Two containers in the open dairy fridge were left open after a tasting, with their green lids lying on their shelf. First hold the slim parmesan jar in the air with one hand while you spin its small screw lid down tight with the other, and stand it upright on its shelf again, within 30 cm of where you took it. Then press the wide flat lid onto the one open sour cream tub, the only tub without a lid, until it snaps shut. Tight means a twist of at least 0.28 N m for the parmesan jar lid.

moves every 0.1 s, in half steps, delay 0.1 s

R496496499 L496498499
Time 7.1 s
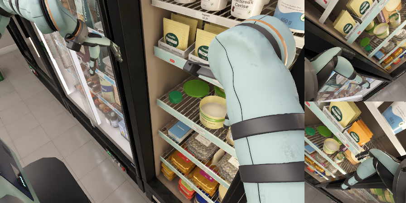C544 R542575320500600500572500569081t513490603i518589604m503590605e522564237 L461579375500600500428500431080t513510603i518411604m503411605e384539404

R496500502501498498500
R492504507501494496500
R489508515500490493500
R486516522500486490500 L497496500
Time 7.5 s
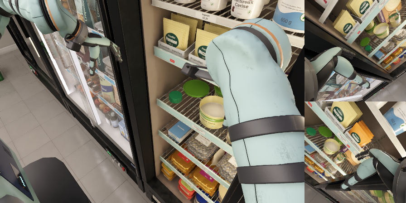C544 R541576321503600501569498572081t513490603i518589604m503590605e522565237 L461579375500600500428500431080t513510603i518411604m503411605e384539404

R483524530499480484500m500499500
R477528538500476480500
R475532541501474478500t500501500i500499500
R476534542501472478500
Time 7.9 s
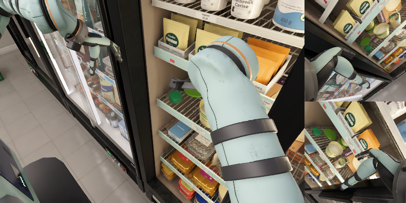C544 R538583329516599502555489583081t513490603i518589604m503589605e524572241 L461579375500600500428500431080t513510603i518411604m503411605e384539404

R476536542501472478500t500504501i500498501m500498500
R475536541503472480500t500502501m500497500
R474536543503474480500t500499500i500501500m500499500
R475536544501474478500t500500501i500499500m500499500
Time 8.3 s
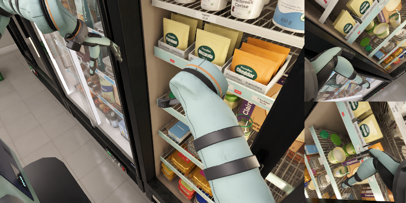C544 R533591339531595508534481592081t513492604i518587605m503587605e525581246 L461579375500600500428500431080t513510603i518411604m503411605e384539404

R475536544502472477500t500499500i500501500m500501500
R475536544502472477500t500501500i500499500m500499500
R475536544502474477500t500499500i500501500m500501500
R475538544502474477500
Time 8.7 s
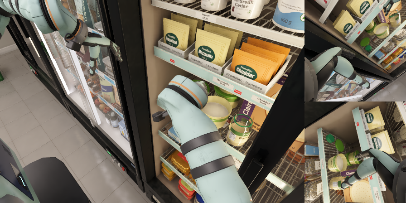C544 R529600349545588517510476597081t513491604i518587605m503587605e524590252 L461579375500600500428500431080t513510603i518411604m503411605e384539404

R474538543501474478500
R474536543501474478500t500501500i500499500
R475538544504472478500t500501500
R475538544504472478500m500499500
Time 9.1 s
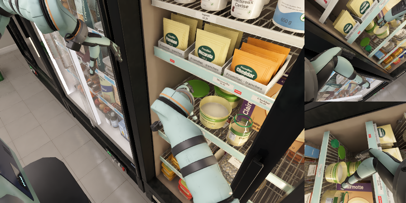C544 R524609360554579528486476596081t513491604i518587605m503588605e522599257 L461579375500600500428500431080t513510603i518411604m503411605e384539404

R476538542502474477500
R476538542502474477500
R475538544502474477500
R475538544502474477500i500499500
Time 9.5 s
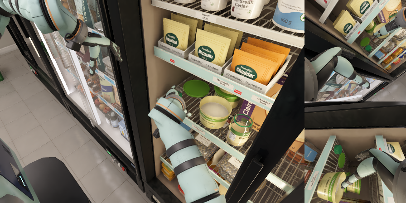C544 R520618370561568540464479591081t513492604i518587605m503587605e520605262 L461579375500600500428500431080t513510603i518411604m503411605e384539404

R476538542502472477500
R476536542501472478500
R478536541501474478500
R479536542501474478500
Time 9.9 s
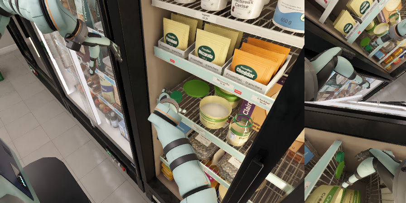C544 R515626380562557553443487581081t513492604i518586605m503587605e518608268 L461579376500600500428500431080t513510603i518411604m503411605e384539404

R479534542501472478500
R480532540501472478500
R481528536501476481500
R483522530499480484500
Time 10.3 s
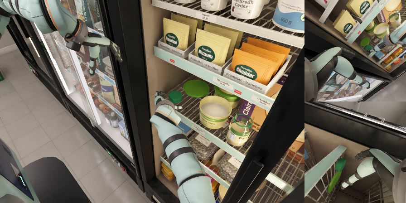C544 R511634390559547566426497568081t513492604i518586605m503587605e517606275 L461579376500600500428500431080t513510603i518411604m503411605e384539404

R487516521498484489500
R493510512499490492500
R495504506
R496498502500498500500
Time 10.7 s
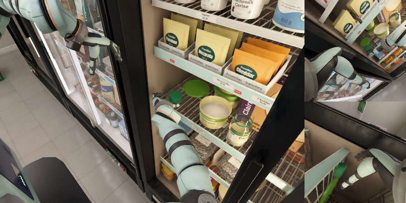C544 R509637394556544570421502561081t513492604i518586605m503587605e516604279 L461579376500600500428500431080t513510603i518411604m503411605e384539404

hold
hold
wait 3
R495494496
hold
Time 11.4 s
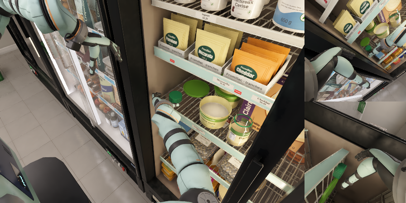C544 R509636394555544571421502561081t513492604i518586605m503587605e516603279 L461579376500600500428500431080t513510603i518411604m503411605e384539404

hold
R498498499i500499501
R502502504500498500500t500502501i500497501m500499500
R506506509500496500500t500508502i500493501m500497500
R510512517497494500500t500500501i500499500m500499500
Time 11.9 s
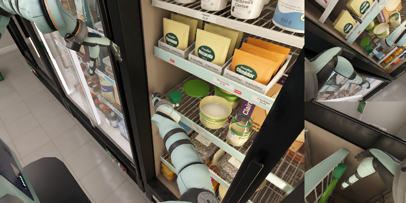C544 R509637395555544571420502560080t513493604i518584606m503586605e516602280 L461579376500600500428500431080t513510603i518411604m503411605e384539404

R515520523496492502500t500506501i500497500m500497500
R519524529496490502500t500498499i500502499m500499500
R520524530496490502500t500501500i500499500m500497500
R522518528496492502500t500501500m500499500
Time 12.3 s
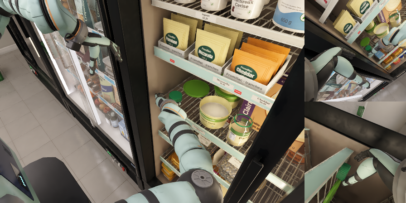C544 R513643401549547574416502555073t513497605i518581605m503584605e515591291 L461579376500600500428500431080t513510603i518411604m503411605e384539404

R518514526496492502500t500509501i500495501m500497500
R513508522t500501500i500499500m500499500
R508502516500498500500t500506500i500495500m500497500
R505500511t500496499i500502499m500499500
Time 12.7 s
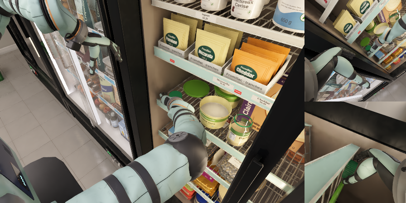C544 R517646407545548575414502550067t513501605i518579606m503582605e509585302 L461579376500600500428500431080t513510603i518411604m503411605e384538404

R501498506
hold
R500498497
hold
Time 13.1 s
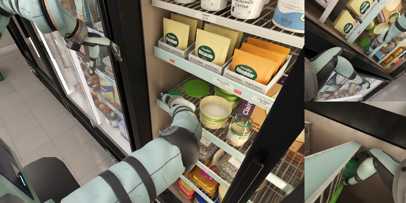C544 R518646409545548575414502550070t513498605i518580605m503581605e507585303 L461579376500600500428500431080t513510603i518411604m503411605e384538404

R498498496t500505500i500494500m500495500
hold
Ri500494500m500495500
Rt500504500i500494500m500495500
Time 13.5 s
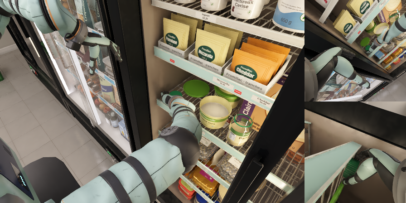C544 R518646409545548575414502550061t513502605i518575605m504577605e507585303 L461579376500600500428500431080t513510603i518411604m503411605e384538404

Rt500504500i500494500m500495500
Rt500504500i500494500m500495500
Rt500499500i500499500m500495500
Rm500495500
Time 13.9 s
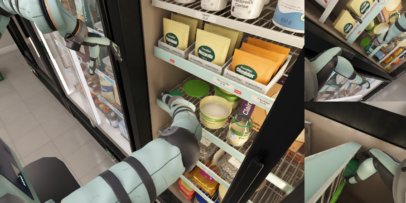C544 R518646409545548575414502550054t513504605i518571605m504571605e507585303 L461579376500600500428500431080t513510603i518411604m503411605e384538404

Rt500501500i500499500m499500500
Rt500511500i500494500m500499500
Rt501520499i500489499m500497499
Rt501523498i500486499m501494499
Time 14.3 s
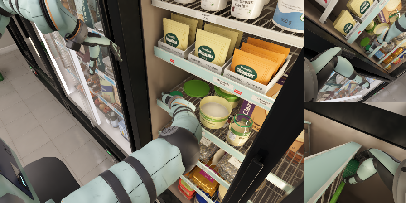C544 R518646409545548575414502550052t513505605i518570605m503570605e507585303 L461579376500600500428500431080t513510603i518411604m503411605e384538404

Rm500493499
Rt501522497i499485498m500492498
hold
Rm500492499
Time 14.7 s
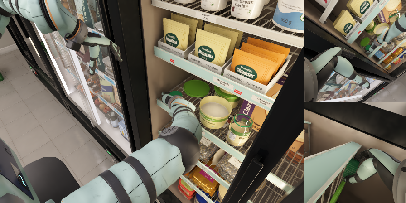C544 R518646409545548575414502550051t513506605i518569605m503570605e507585303 L461579376500600500428500431080t513510603i518411604m503411605e384538404

hold
R498494496
R498490493
R499482487
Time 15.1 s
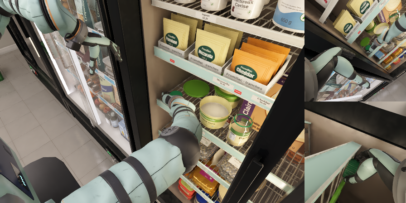C544 R518646408545548575414502550051t513506604i517569605m503569605e508584303 L461579376500600500428500431080t513510603i518411604m503411605e384538404

R500472480500504500500
R506460472500508497500
R513450462501512496500
R520444453502516494500
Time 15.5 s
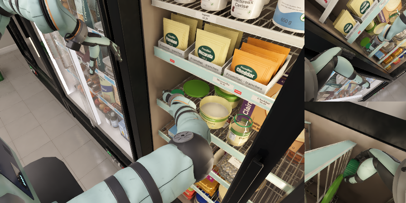C544 R520638403550548572417504555051t513506604i517569605m503569605e515582293 L461579376500600500428500431080t513510603i518411604m503411605e384538404

R527440446502520491500
R535440442503524492500
R539440440506524492500
R541442438506524492500
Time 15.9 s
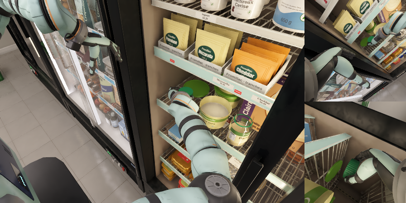C544 R528625390564543563428507569051t513506604i517569605m503569605e521589276 L461579375500600500428500431080t513510603i518411604m503411605e384539404

R541446438506526492500
R542452436506526492500
R543456435506524492500
R544460433506526492500
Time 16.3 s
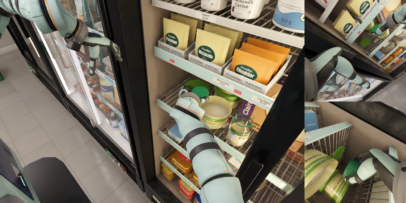C544 R538615375578536551442508581051t513506604i517569605m503569605e524591262 L461579376500600500428500431080t513510603i518411604m503411605e384539404

R547466433508528493500
R550476432509528492500
R553486435509528492500
R551492441506526495500
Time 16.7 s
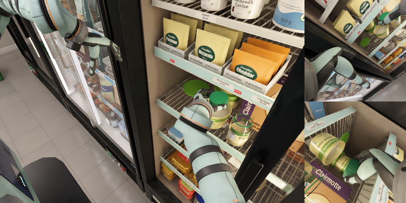C544 R550609360589529536461505592051t513506604i517569605m503569605e523594251 L461579375500600500428500431080t513510603i518411604m503411605e384539404

R543498452505522496500
R532502464505518496500
R522502477504512498500
R512500487501506498500
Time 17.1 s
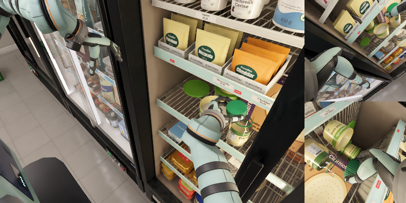C544 R558610351593526525474502596051t513506604i517569605m503569605e522597245 L461579375500600500428500431080t513510603i518411604m503411605e384539404

hold
R498496499501502498500
hold
hold
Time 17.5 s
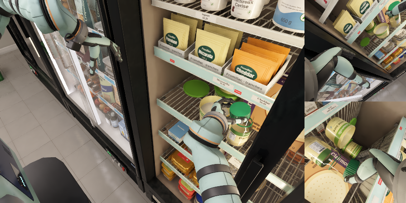C544 R559610351594526523475502597051t513506604i517569605m503569605e522597245 L461579375500600500428500431080t513510603i518411604m503411605e384539404

hold
hold
hold
R494496501
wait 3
R509504504
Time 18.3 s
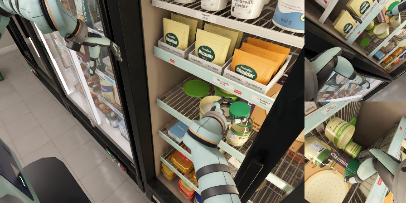C544 R559610351594526523475502597051t513506604i517569605m503569605e522597245 L461579375500600500428500431080t513510603i518411604m503411605e384539404

R519510511500500497500
R516510509501500496500
R509508504501500496500
R506504502
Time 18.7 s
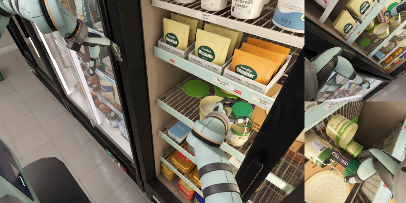C544 R562612353594524523475502597051t513506604i517569605m503569605e522599247 L461579375500600500428500431080t513510603i518411604m503411605e384539404

R504500501
R506498499
R506498502
R506496502
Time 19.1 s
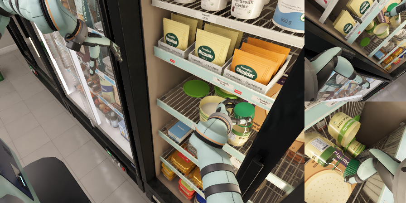C544 R564613353594523523475503597051t513506604i517569605m503569605e522599248 L461579375500600500428500431080t513510603i518411604m503411605e384539404

R504496501499500504500
R502498501497500510500
R500496500497500515500
R500496500497500518500
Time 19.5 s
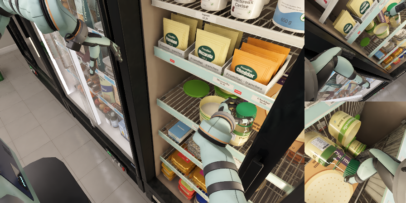C544 R566613354593529523475503597051t513506604i517569605m503569605e523596249 L461579375500600500428500431080t513510603i518411604m503411605e384539404

R500498500496500519500
R500498500495500516500
R498500499497500515500
R497502500498500513500
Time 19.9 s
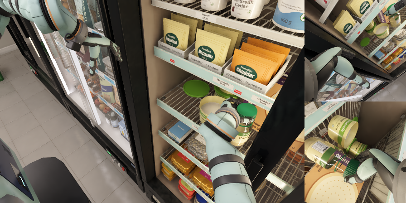C544 R566614354589541522475502597051t513506604i517569605m503569605e524592249 L461579375500600500428500431080t513510603i518411604m503411605e384539404

R497506500497500510500
R497506498497500508500
R497506498498500506500
R496506499
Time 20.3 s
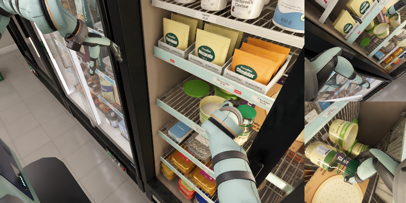C544 R566616354585548521475502597051t513506604i517569605m503569605e524590250 L461579375500600500428500431080t513510603i518411604m503411605e384539404

R496504499
R497502498
hold
R497496500
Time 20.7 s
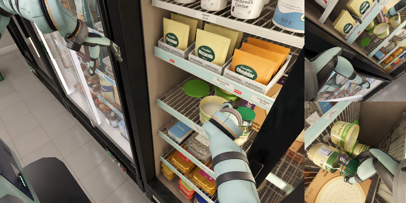C544 R566618353585549521475502597051t513506604i517569605m503569605e524591250 L461579375500600500428500431080t513510603i518411604m503411605e384539404

hold
hold
hold
hold
R497494498
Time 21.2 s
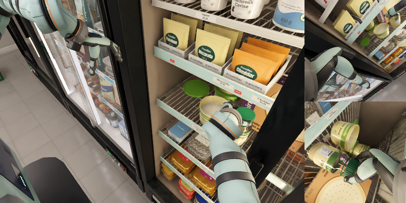C544 R566618353585549521475502597051t513506604i517569605m503569605e524591250 L461579375500600500428500431080t513510603i518411604m503411605e384539404

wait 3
Rt500511500i500493500m500496500
Rt501500500i500499500m500499500
Rt500499500i500501500m500501500
Rt500499500i500502500m500502500
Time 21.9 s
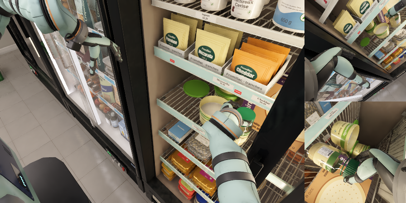C544 R566618353585549521475502597054t514504605i518570605m503570606e524591250 L461579375500600500428500431080t513510603i518411604m503411605e384539404

Rt499499500i500502500m500503500
Rt499498500i500503500m500503500
Rt499493500i500509500m500509500
Rt500492500i500510500m500511500
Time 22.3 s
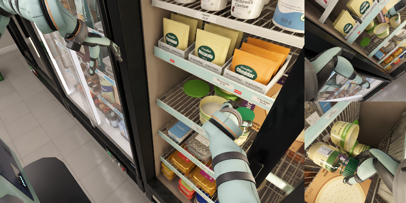C544 R566618353585549521475502597061t513501605i518575605m503574606e524591250 L461579375500600500428500431080t513510603i518411604m503411605e384539404

Rt500494500i500508500
Rt500498500
R496500499501498498500t500499500i500502500
R496506499502498494500
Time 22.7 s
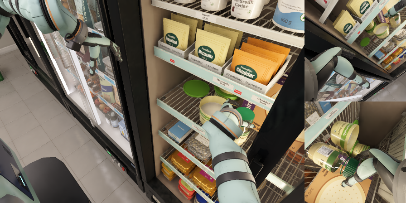C544 R566618353585548522474502597075t513495605i518583605m503583606e524591250 L461579375500600500428500431080t513510603i518411604m503411605e384539404

R498514499504496488500
R500526497507494480500
R501536498509494477500
R506538499511494475500
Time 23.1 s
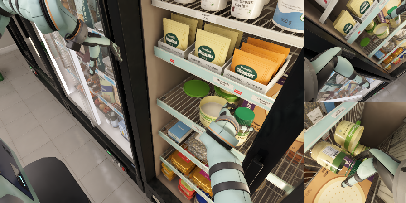C544 R566624353589536527471501596077t513495605i518584605m503583606e522600248 L461579375500600500428500431080t513510603i518411604m503411605e384539404

R510538500509494474500
R510538500509494474500
R510530500508494479500
R506520499506496485500
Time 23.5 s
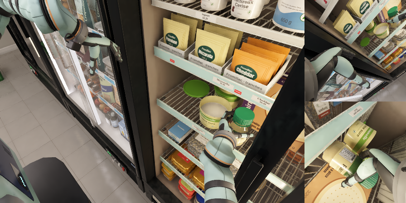C544 R569631354593518533466500594077t513495605i518584605m503583606e516614248 L461579375500600500428500431080t513510603i518411604m503411605e384539404

R503510500504498491500
hold
hold
hold
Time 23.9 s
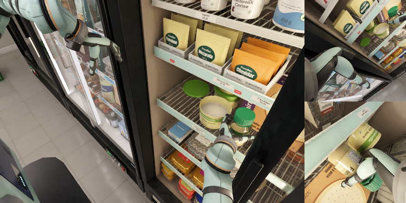C544 R570633354593514534466500594076t513495605i518584605m503583606e514618248 L461579375500600500428500431080t513510603i518411604m503411605e384539404

Rt500505500i500495500m500496500
hold
Ri500496500m500496500
Rt500504500i500496500m500496500
Rt500504500i500496500m500496500
Rt500504500i500496500m500495500
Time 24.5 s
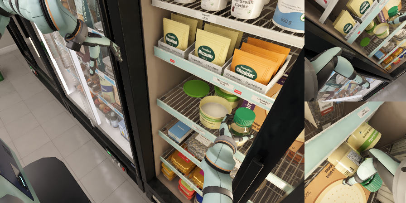C544 R570633354593514534466500594063t513501605i518577605m503577606e514618248 L461579375500600500428500431080t513510603i518411604m503411605e384539404

Rt500504500i500499500m500495500
Rt500499500i500501500m500495500
Rm500495500
Rt500501500i500499500m500500499
Rt500517499i500490500m500496499
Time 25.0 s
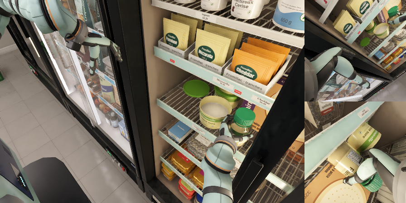C544 R570633354593514534466500594061t513501605i518577605m503572606e514618248 L461579375500600500428500431080t513510603i518411604m503411605e384539404

Rt501532496i500480499m500492498
Rt502540491i499475497m500487497
Rt503537492m500486497
R496498499t503538490i499473496m501483497
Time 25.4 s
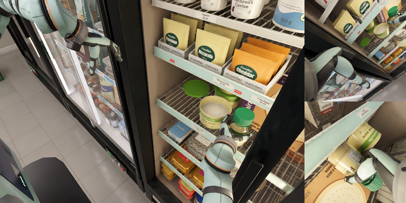C544 R570633354593514534466499594052t512508604i518573605m503572605e514618248 L461579375500600500428500431080t513510603i518411604m503411605e384539404

hold
hold
hold
hold
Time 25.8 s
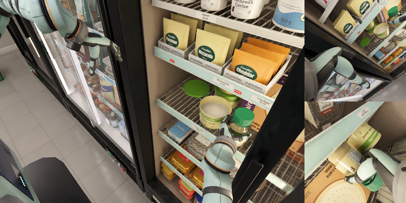C544 R570633354593514534466499594052t512508604i517572605m504571605e514618248 L461579375500600500428500431080t513510603i518411604m503411605e384539404

hold
R497492498
R492486497
R482478494500496500500
R469472488500492500500
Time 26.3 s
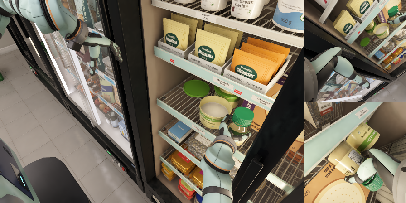C544 R568631353593514535465500593052t513508604i518572605m504571605e515616246 L462579376500600500428500431080t513510603i518411604m503411605e384539404

R450468481501488498500
R435470477501486498500
R422482478501482498500
R413496481502478501500
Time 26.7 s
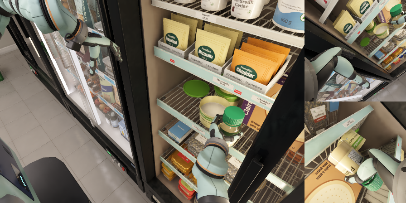C544 R555626349588513545455499589052t513508604i518572605m504571605e514614237 L461579375500600500428500431080t513510603i518411604m503411605e384539404

R410510484502476501500
R411522487500476500500t504538490i499475496m500484497 L498500499
R412532488501478498500 L499508494
R412540488500478500500 L501516488500498500500t500499500
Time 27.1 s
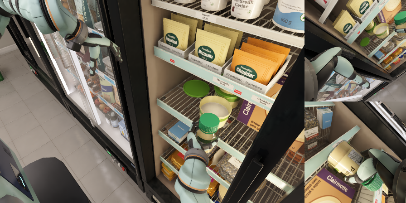C544 R536632346579513559440499580051t514508604i518572605m504571605e510618229 L462580375500600500428500431080t513510603i518411604m503411605e385539404

R414546489500478500500 L504530478500496500500t500493502i500504501m500502500
R417548491500480500500 L506546468500496500500t500499500i500502500
R417548491500480500500 L510560460501494498500i500501500
R417548491500480500500 L514572453500494500500t500502500i500499500m500501500
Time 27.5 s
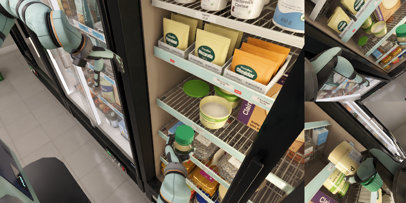C544 R517643345569513571428499570051t514508604i517572605m504571605e502626225 L464591368500600500430500428080t513508604i518414605m503412605e393540402

R418548490500482500500 L515576449500494500500
R419548488498482499500 L515578449500492500500t500499500m500501500e571528478
R417546489498480499500 L512578449498492499500i500501500
R414546489497480500500 L512578449498492499500i500502500m500502500
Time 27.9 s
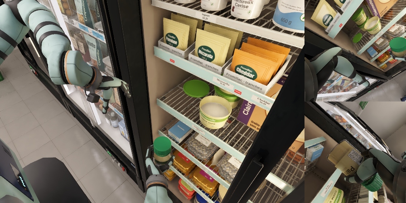C544 R499654342558513580419499559051t514508604i517572605m504571605e493633222 L468608357500600500435500424080t513508604i518413605m503413605e408545397

R417544489497482500500 L514578451500494500500t500492502i500505501m500503500
R419540488500484500500 L514578451500494500500t500499501i500501500m500501500
R427534491500484500500 L512576449501494498500t500494502i500505501m500503500e564550457
R440528493500488500500 L513574452500494497500t500502500i500498500m500499500
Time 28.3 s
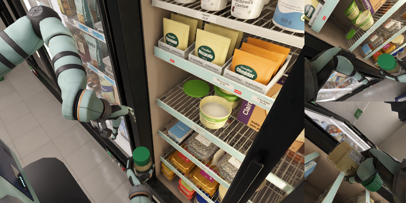C544 R481663340548514587412500548051t514508604i517572605m504571605e485639221 L471626346499600501439500421076t513504605i518417606m503415605e423554387

R459520495500492500500 L512564459498494499500i500498500
R472510497500494500500t501538490i500475497 L509550467500494500500m500499500
R484504498498496499500 L505536476
L502522484
